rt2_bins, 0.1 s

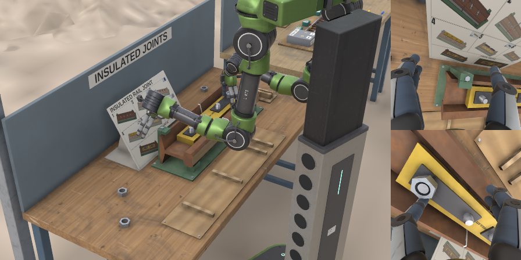R 579 -132 136, 0 0 -100, -94 33 0, 108, tips 0 -62 146, 12 63 147, -12 63 147. L 544 344 208, 47 -1 -88, 41 -88 23, 126, tips 0 75 145, 12 -74 146, -12 -73 147. Base. Camera -1095 1422 1415, 66 -53 -54, -63 -78 0

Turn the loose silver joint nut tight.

0 128 128 128 128 128 128 26 128 128 128 128 128 128 128 128 128 128 128 128 128 128 128 0 128 128 128 128 128 128 128 128 128 128 128 128
